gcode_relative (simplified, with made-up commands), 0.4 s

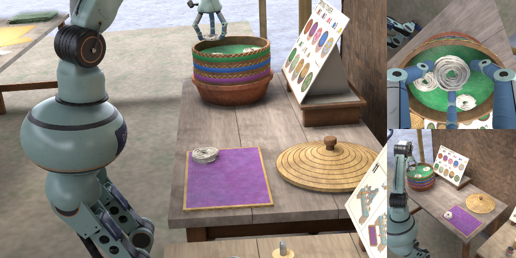R 379 428 240, 0 0 -100, 91 41 0, 73, tips 0 -44 146, 39 23 146, -38 23 146. Base. Camera 387 -1579 690, -5 92 -38, 100 2 -8

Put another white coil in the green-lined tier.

G91 G1 X0.7 Y0.1 Z-23.1 A0.0 B0.0 C0.0 S57.9
